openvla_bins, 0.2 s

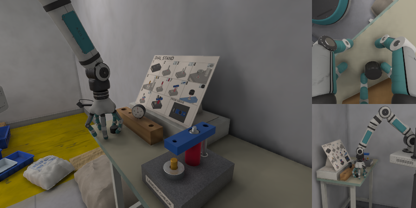R -216 115 690, 2 94 33, 85 -19 49, 80, tips 0 -48 147, 46 -15 147, 28 39 146, -28 39 146, -46 -15 147. Camera 342, -2 -95 -32

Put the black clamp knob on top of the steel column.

133 126 131 128 130 129 112 128 133 128 123 130 128 125 124 128 131 124 128 133 130 128
